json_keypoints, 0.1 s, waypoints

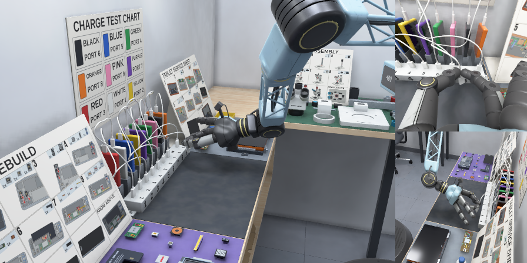R 754 -112 90, 92 -20 -35, -21 -98 0, 0, tips 0 -13 175, 30 122 159, 0 9 176, -30 125 157. Base. Camera 640 1054 574, 7 -93 -36, -100 -8 1
{"arm": {"points": [644.1, -89.0, 132.0, 756.3, -102.7, 90.3, 752.1, -122.3, 90.4], "thumb": [0.0, -12.5, 175.3], "index": [30.3, 122.1, 159.3], "middle": [0.0, 9.0, 176.0], "ring": [-30.3, 124.7, 156.9]}, "base": [0.0, 0.0, 0.000]}

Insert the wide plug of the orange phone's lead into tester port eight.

{"arm": {"points": [649.3, -77.2, 113.4, 759.3, -90.4, 66.3, 755.2, -110.0, 66.4], "thumb": [0.0, -10.7, 175.6], "index": [30.3, 125.6, 155.9], "middle": [0.0, 4.3, 173.3], "ring": [-30.3, 124.2, 156.9]}}
